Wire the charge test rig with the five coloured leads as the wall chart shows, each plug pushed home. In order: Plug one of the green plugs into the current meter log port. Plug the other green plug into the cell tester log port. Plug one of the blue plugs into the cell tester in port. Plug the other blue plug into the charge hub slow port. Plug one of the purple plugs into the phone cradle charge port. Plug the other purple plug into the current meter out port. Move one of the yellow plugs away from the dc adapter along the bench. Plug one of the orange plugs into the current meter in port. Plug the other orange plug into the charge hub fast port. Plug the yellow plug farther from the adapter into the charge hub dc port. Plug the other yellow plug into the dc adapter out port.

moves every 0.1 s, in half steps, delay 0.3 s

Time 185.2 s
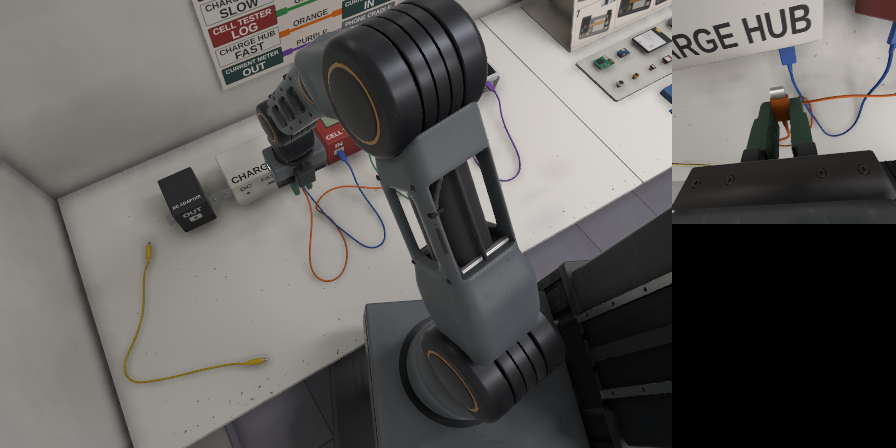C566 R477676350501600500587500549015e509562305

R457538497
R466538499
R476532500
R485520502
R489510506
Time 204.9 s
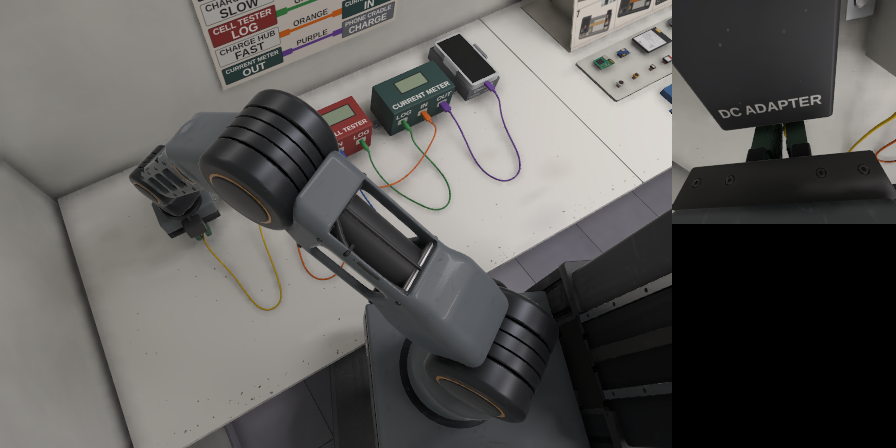C566 R428688330500600499587500549009e481581299

R490500518
R491500516
hold
hold
R495500506
R501500499
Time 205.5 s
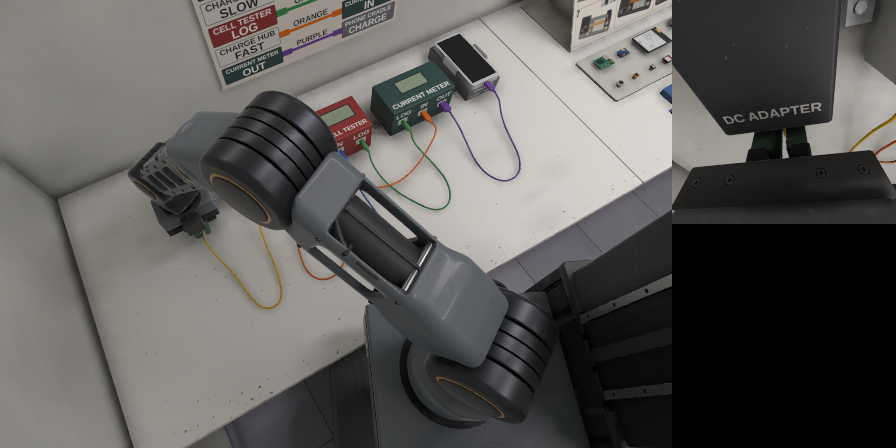C566 R428688331501600499587500549009e481582300

R503500497
R503500497501500499513
hold
hold
R501498496500500500500
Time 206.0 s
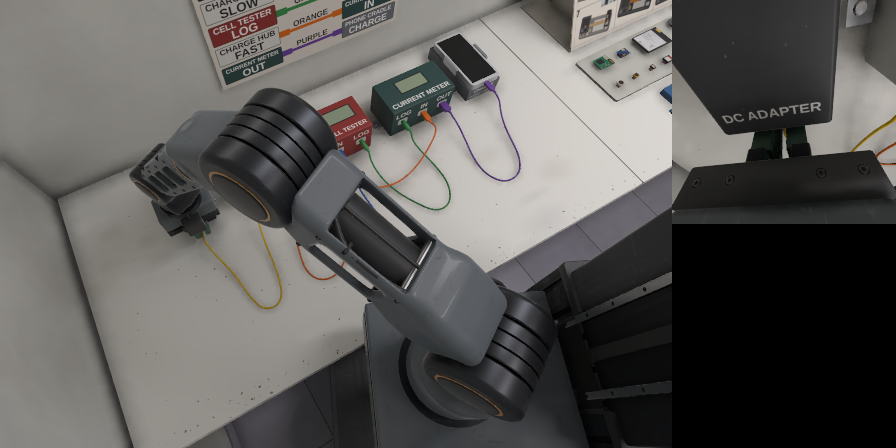C566 R428688331499600500587501549009e481581299

hold
hold
hold
hold
R503480500
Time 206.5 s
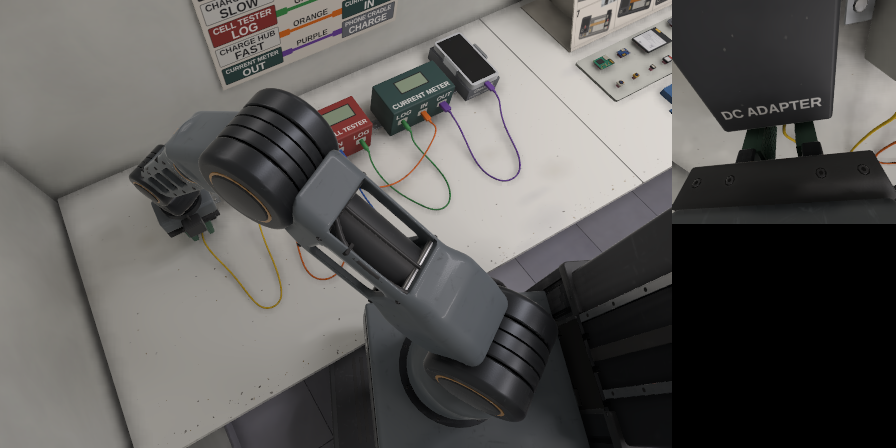C566 R428687331500600500587500549022e481580299

R503458494500500500540
R507440468500500500540
R508436440500500500540
R508444422500500500540
R510452410499500499540
